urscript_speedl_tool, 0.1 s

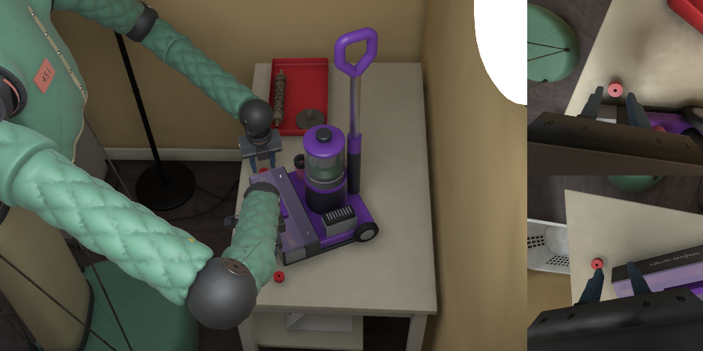R -119 1569 1005, 0 100 1, -29 -1 96, 42. L -137 1609 1307, 0 100 0, 98 0 20, 42. Base. Camera 1652, -7 78 62, 100 8 0

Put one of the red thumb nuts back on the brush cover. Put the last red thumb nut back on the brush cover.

speedl(in_tool([0.009, -0.137, 0.098, -0.02, 0.01, -1.35]), a=5) # right
rq_move(157) # right
speedl(in_tool([0.000, 0.000, 0.000, 0.00, 0.00, 0.00]), a=5) # left
rq_move(158) # left
set_base([0.000, 0.000, 0.00])
